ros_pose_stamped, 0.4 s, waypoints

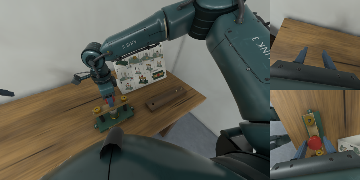R 383 55 168, 0 1 -100, 96 29 0, 53. L 450 497 206, 55 19 -81, 34 -94 1, 50. Base. Head -11 46. Camera 108 -15 498, 68 -13 -72, -18 -98 0
right_pose: {position: {x: 0.3826, y: 0.0550, z: 0.1681}, orientation: {x: -0.595, y: -0.803, z: -0.002, w: 0.002}}
right_gripper: {position: 0.0532}
left_pose: {position: {x: 0.4496, y: 0.4971, z: 0.2064}, orientation: {x: -0.938, y: -0.164, z: -0.303, w: 0.049}}
left_gripper: {position: 0.0504}
base: {forward: 0.0000, left: 0.0000, turn_left: 0.000}
head: {pan: -0.184, tilt: 0.805}

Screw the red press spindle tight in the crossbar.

right_pose: {position: {x: 0.3824, y: 0.0540, z: 0.1681}, orientation: {x: -0.465, y: -0.885, z: -0.002, w: 0.003}}
left_pose: {position: {x: 0.4496, y: 0.4973, z: 0.2066}, orientation: {x: -0.938, y: -0.164, z: -0.303, w: 0.049}}
base: {forward: 0.0000, left: 0.0001, turn_left: 0.000}
head: {pan: -0.183, tilt: 0.804}
